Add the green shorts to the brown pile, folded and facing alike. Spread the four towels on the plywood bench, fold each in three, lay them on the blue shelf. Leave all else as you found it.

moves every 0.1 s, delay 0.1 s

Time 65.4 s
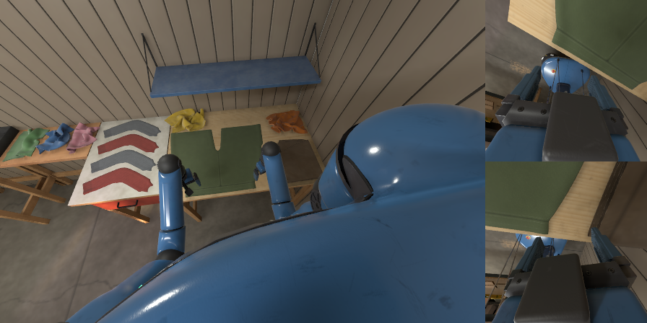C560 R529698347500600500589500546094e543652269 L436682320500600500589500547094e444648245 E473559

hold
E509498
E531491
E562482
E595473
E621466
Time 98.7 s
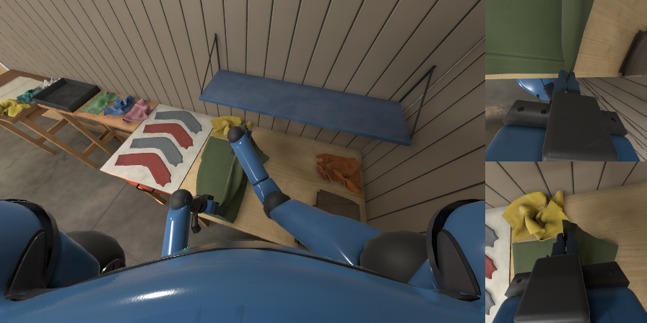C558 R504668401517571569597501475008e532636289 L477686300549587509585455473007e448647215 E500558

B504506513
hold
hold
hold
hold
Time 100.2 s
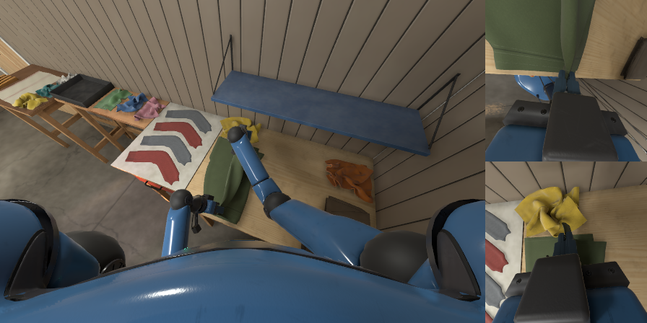C558 R504667401516571569597502475003e531637291 L477685301548587509585456473007e446648217 E500558

R509500498500502500500 L505500499 B501501506
R511500498 L506500500500502500500 B502502508
R514499497500502500500 L507500499500502500500 B503503509
R516500497500502500500 L508500499500502500500 B503503510
R518500497500502500500 L509499499500502500500 B503504512
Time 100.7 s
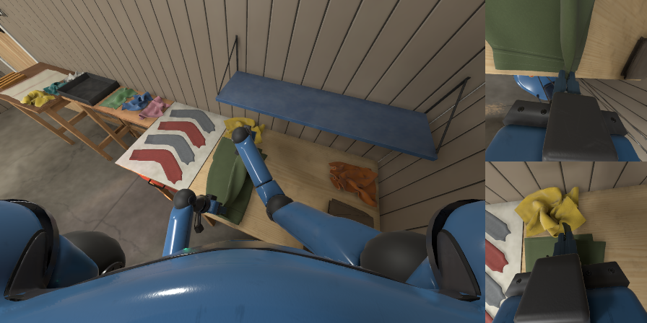C558 R511667400518571568596502472003e534639289 L480686300548587507584456470007e444648217 E500558

R521500495500503500500 L511499498500503500500 B503504514
R522500494500504500500 L512500498500503500500 B503504515
R524500494500504499500 L513500497500503499500 B503505516
R526500493500503499500 L514499497500504499500 B504505518
R528499492500504500500 L514499497500504500500 B505505519
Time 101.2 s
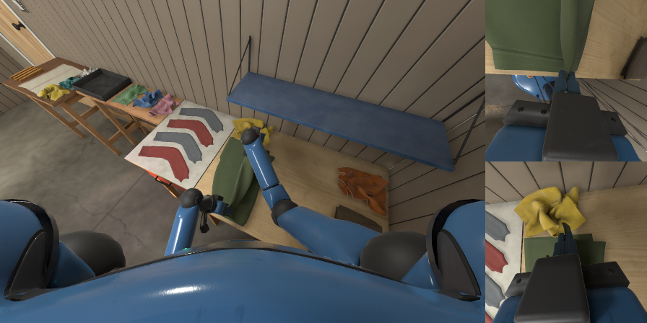C558 R523668397523571567594501466003e539642285 L487685299549587504582455465007e441648220 E500558

R529500492500504500500 L516500497500504500500 B505506520
R530500491500504500500 L517500497500504500500 B505506520
R531500489500505500500 L516499496500504500500 B505506521
R533499489500505500500 L517499495500504500500 B505507522
R533500488500505499500 L518499494500505499500 B505507523
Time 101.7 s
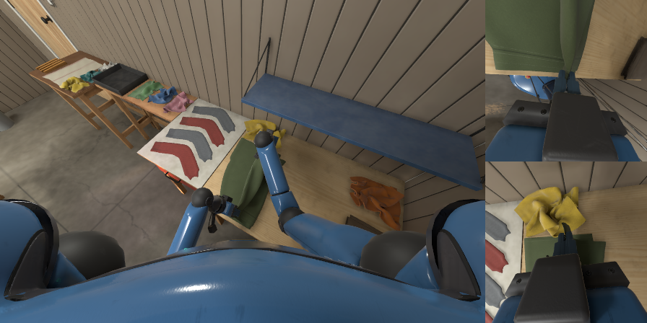C558 R540668392528571565591502459003e545646279 L496686297549587501580456458007e438649224 E500558

R532499487500505499500 L517499494500505499500 B505506524
R533500486500505500500 L517500494500505500500 B505507524
R534500486500505500500 L518500494500505500500 B506507524
R533499485501505500500 L518499494500504500500 B506507524
R533500484500505500500 L518499493500504500500 B505507524
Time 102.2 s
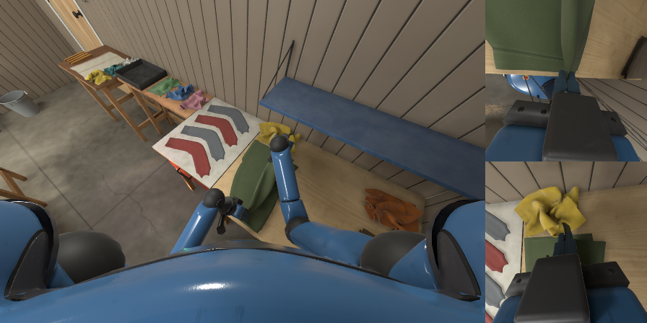C558 R559667384534571562587502450003e550649272 L506685294549587496575456451007e437650230 E500558

R532500484500505499500 L518500492500505499500 B505507523
R531499483500505499500 L517499492500505499500 B506507523
R531499483500505500500 L517499492499505500500 B506507523
R530500484500504500500 L516500493499504500500 B505506523
R528501483500504500500 L515500493500504500500 B505506522
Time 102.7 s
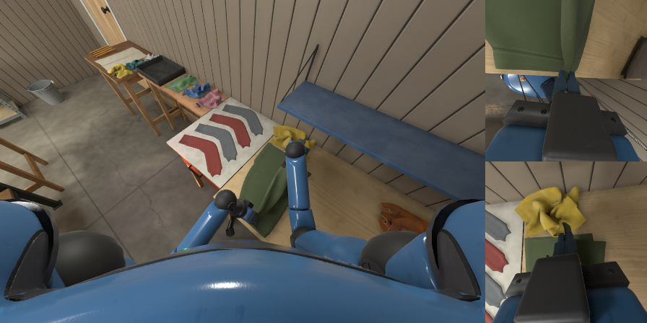C558 R578668374540571558582502442003e555650263 L517686290548587491570456444007e438651235 E500558

R528499483500505500500 L515499492500504500500 B505506521
R526499483500504500500 L514499492500504500500 B505506520
R524499484500504499500 L513499492500504500500 B504505519
R523500485500504499500 L512500493500504499500 B504505518
R521500486500503500500 L511500493500503499500 B504505517
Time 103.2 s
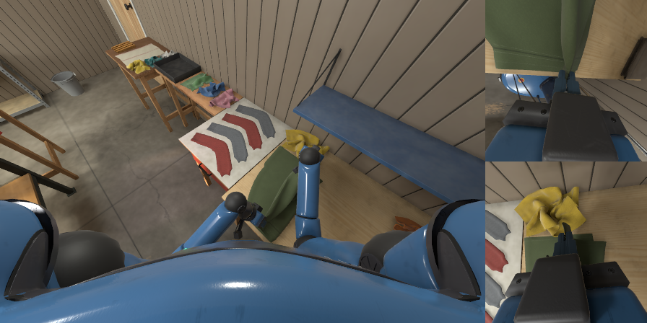C558 R592668365544571555577502436003e556651258 L524686286548587488566456439007e440652239 E500558

R519500486500503500500 L511499493500503500500 B504505515
R517499487500503500500 L510499494500503500500 B503504514
R515499489500503500500 L508500495500503500500 B503504513
R514500489500503500500 L507500495500502500500 B503503511
R512500490500502499500 L507499495500502500500 B502503509
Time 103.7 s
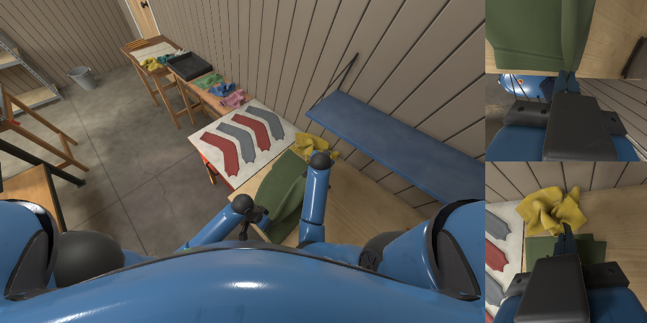C558 R601668359547571553574502433003e557652254 L529686283547587486563456436007e442652241 E500558

R509500493500502499500 L506499496 B501502508
R507499494 L504499497500501500500 B501502507
R506499495500501500500 L502499498 B501501505
R503500497 L502500499 B501501503
R501500499 L501500499
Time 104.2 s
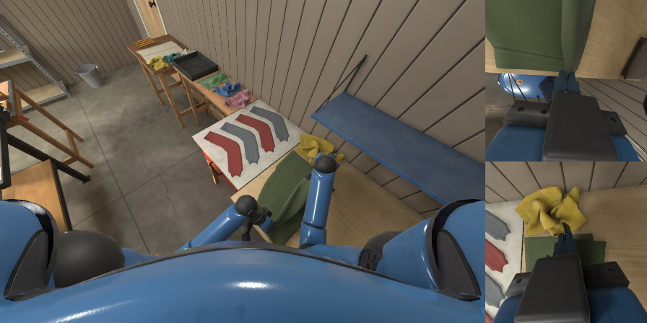C558 R603668356548571552573501431003e556652253 L531685282547587485562456435007e443652242 E500558

hold
hold
hold
hold
E494500
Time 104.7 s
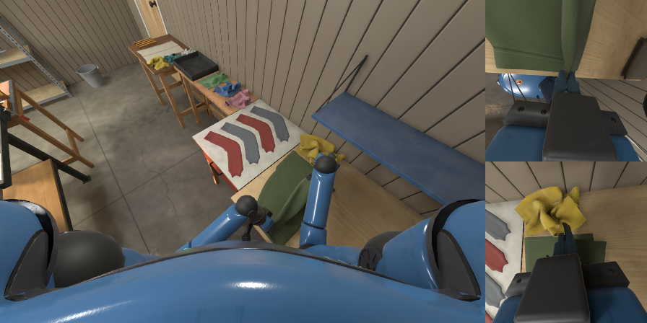C558 R603668356548571552573501431003e556652253 L531685281547587485562456435007e442652242 E500558

E473500
E444500
E420500
E414500
E430500
